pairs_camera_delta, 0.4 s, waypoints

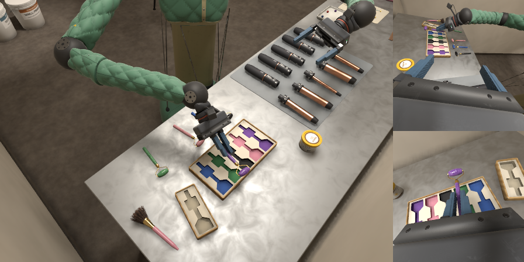R 98 66 865, 50 86 7, -80 49 -35, 11. L 386 -280 926, -83 56 9, -45 -75 49, 110. Camera 835, 0 -58 -81

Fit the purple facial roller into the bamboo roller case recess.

R: position x=+94 y=-90 z=+83 rotation rx=+0.1 ry=-4.1 rz=-5.7 grip=-10 | L: position x=+0 y=+0 z=+0 rotation rx=-0.1 ry=+0.0 rz=+0.0
